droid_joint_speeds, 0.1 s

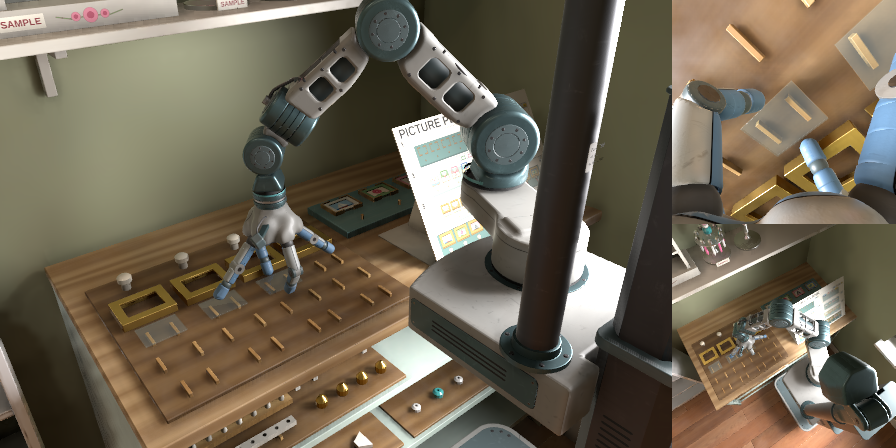R joints 24 -77 38 102 0 39 53, 448 252 30, -1 0 -100, 100 1 -1, 58, tips 0 -38 158, 124 0 138, 0 39 157, -124 0 138. Torso joints 546. Base. Camera -375 694 645, 72 -51 -48, -59 -80 -4

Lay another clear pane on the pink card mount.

[-0.01, 0.00, 0.02, 0.00, 0.00, -0.02, 0.00, 0.64, 0.000, 0.000, 0.000, 0.000, 0.000, 0.000, 0.000, 0.000, 0.000, 0.000, 0.000, 0.000, 0.000, 0.000, 0.000, 0.00]
